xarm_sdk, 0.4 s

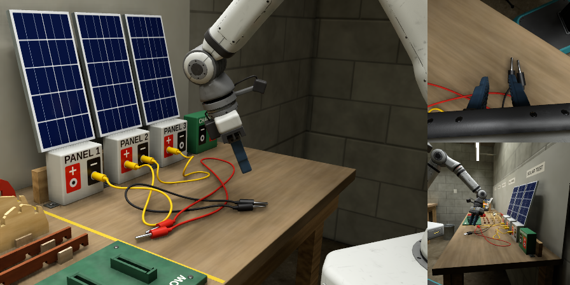R 464 178 87, -10 -38 -92, -95 31 -2, 32. Camera -331 595 375, 88 -39 -26, -39 -92 3
arm.set_servo_cartesian([464.1, 178.4, 86.8, -178.7, -23.0, -108.7])
arm.set_gripper_position(244)

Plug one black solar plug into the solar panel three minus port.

arm.set_servo_cartesian([440.8, 184.9, 62.4, -180.0, -25.3, -116.0])
